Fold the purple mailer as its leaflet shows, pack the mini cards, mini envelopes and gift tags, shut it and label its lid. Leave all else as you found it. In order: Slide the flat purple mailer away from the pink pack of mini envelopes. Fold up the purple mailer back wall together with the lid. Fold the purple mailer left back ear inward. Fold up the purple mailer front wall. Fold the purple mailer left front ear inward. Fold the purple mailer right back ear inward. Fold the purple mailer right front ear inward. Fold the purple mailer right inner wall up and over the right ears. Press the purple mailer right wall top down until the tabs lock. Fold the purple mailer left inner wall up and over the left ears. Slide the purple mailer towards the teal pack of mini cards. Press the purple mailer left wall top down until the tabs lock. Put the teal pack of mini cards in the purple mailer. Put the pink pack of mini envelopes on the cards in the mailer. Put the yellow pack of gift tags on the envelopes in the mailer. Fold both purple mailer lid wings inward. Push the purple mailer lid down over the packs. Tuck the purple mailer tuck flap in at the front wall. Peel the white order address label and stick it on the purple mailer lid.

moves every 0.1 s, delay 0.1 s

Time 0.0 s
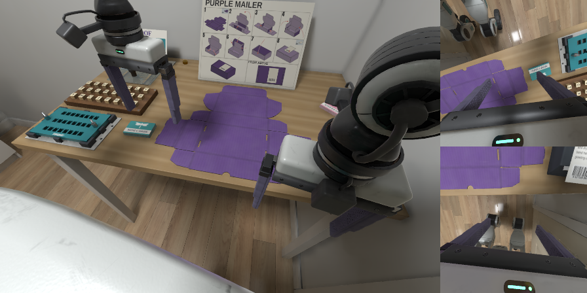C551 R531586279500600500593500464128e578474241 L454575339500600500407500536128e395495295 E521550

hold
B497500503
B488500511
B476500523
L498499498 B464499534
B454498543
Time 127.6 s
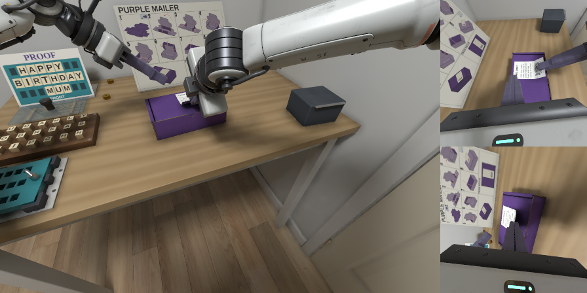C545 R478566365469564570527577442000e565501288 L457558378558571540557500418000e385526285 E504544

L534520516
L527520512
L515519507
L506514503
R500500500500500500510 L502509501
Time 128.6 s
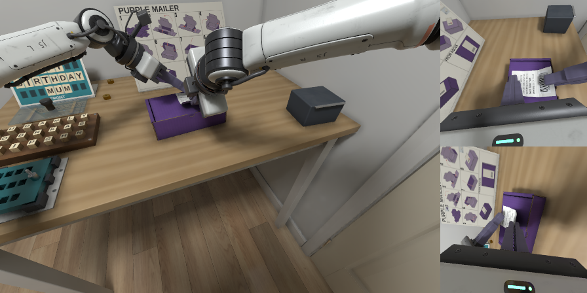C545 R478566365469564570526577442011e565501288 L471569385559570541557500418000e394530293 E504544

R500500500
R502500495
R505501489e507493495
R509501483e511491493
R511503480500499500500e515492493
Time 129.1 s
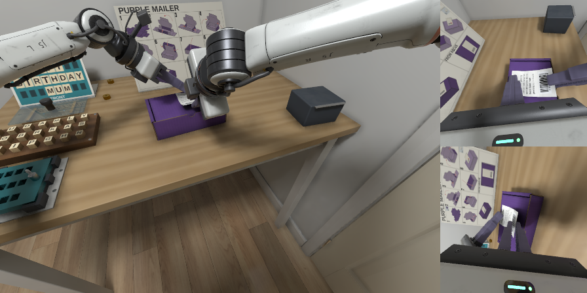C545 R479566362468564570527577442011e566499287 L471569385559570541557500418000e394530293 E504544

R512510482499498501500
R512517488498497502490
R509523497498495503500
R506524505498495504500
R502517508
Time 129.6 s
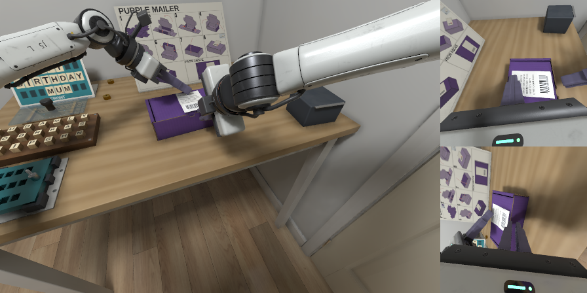C545 R485572355463564567527577442011e575501286 L471569385559570541557500418000e394530293 E504544

R499508507 L501507499
R498502504 L502507495
L505508490
L508508482
L511508476
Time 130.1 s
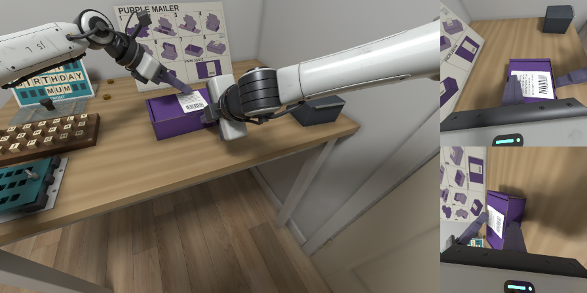C545 R485577357460564566527577442000e577505288 L472569384558570542557501418000e393530292 E504544

R499500501 L510508476
L510508476
L509508476
L509508477
L508508479
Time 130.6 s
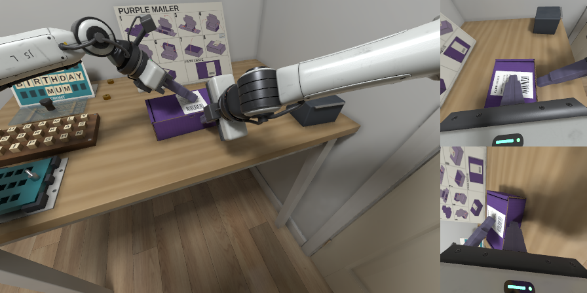C545 R485577357460564566527577442000e577505288 L478569372559570541557501418000e388528288 E504544

L507507481
L506507485
L503507492
hold
hold
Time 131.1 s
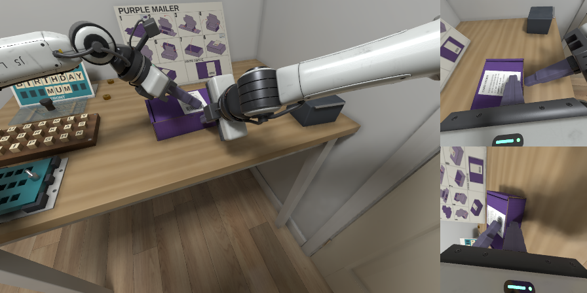C545 R485577357460564566527577442000e577505288 L481570365559570541557501418000e386527286 E504544

hold
R502499496 L499500496e500495499
R506497490 L497493495498500501540
R513493484 L491480494499500501540
R518489481499500500540e518486485 L484470492500500500540
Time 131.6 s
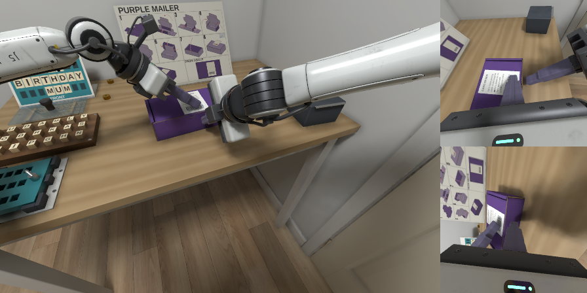C545 R487576354460564566527577442000e578504287 L480568363558571540557500418000e386526286 E504544

R522483488497500499540e517481482 L475469489500500500540
R523478499496500498540e515481481 L468472487500500500540
R525475509495500497540 L464473486500500500527
R525473516495500497540 L463475486
R524473518495500498540 L465475487
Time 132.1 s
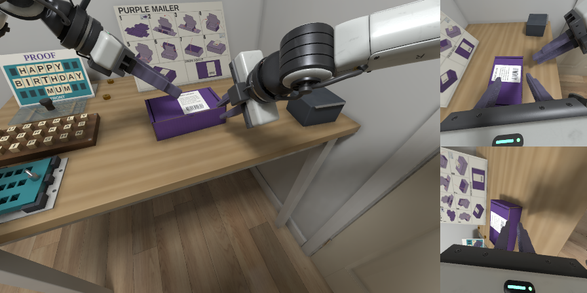C545 R499565353462569562529572437032e587496278 L464552357558571541558500418070e377523276 E504544

R522476516495500498530 L468479488
R516482511496500498500 L476484491
R510488507 L485490494
R505495503499500499500 L493496497
L498499499
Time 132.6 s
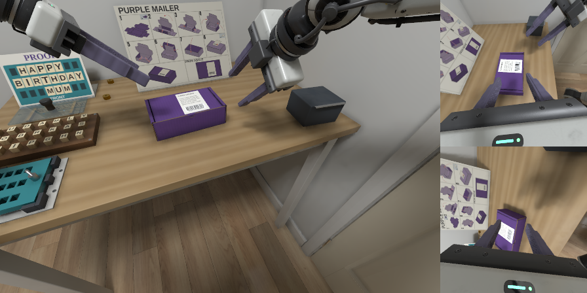C545 R508554359464574557531567433070e592496275 L451543351558571541557500418070e371523268 E504544

hold
hold
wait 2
L500501501
hold
hold
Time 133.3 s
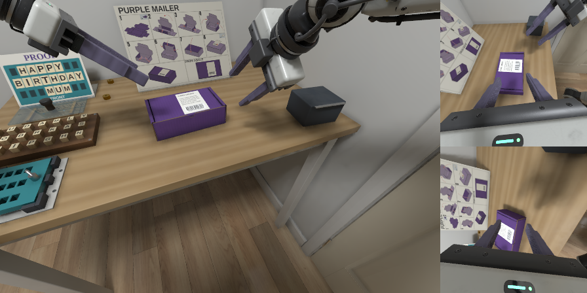C545 R508554359464574557531567432070e592496275 L451543351558571541557500418070e371523268 E504544

hold
hold
hold
hold
hold
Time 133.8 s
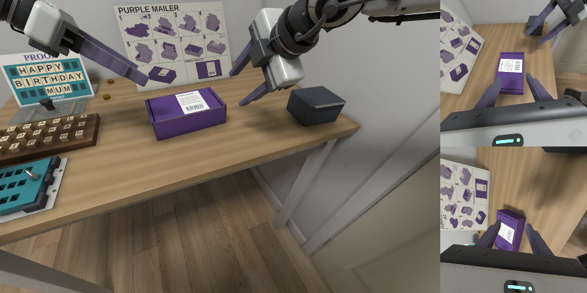C545 R508554359464574557531567432070e592496275 L451543352558571540557500418070e371523268 E504544

hold
hold
hold
hold
hold
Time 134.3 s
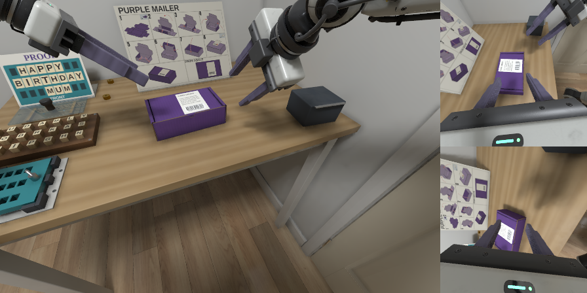C545 R508554359464574557531567432070e592496275 L451543352558571540557500418070e371523268 E504544

done
